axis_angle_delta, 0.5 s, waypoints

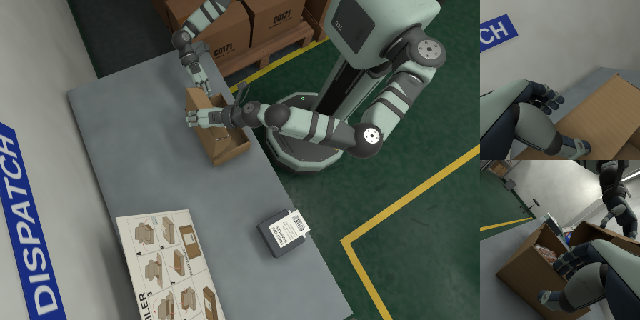R 577 -138 73, 4 49 -87, 4 87 49, 36, tips 12 15 105, 18 63 105, 3 64 105, -10 64 102. L 653 5 212, 13 -51 -85, -93 23 -28, 61, tips 14 -1 105, 18 -74 106, 3 -75 105, -10 -76 102. Base. Camera 755 396 977, -17 -26 -95, -88 48 3

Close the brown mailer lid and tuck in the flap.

right position: -0.1 0.0 -1.1; rotation: -0.73 0.68 -0.09 1.7; gripper: 2.1; index: 0.0 -0.1 0.0; middle: 0.0 -0.9 -0.1; ring: 0.0 -0.1 0.0
left position: -1.1 0.2 -1.4; rotation: -0.05 1.00 0.04 2.1; gripper: 4.2; thumb: -0.2 -1.2 0.0; index: 0.0 0.9 0.0; middle: 0.0 0.9 0.0; ring: 0.0 0.8 0.0
base: 0.0 0.0 0.0
